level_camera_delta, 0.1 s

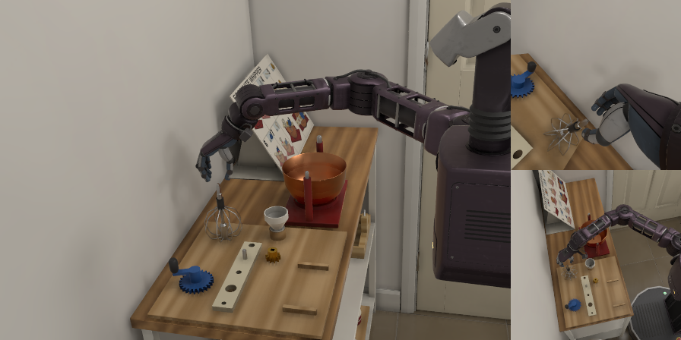R -146 622 1225, 0 100 0, -99 0 10, 34, tips 13 16 104, 17 63 105, 3 62 105, -11 63 102, -23 64 92. Base. Camera 806, -4 45 89, 100 9 0

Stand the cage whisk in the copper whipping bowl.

R501523499t500500500l500500500 B500500500
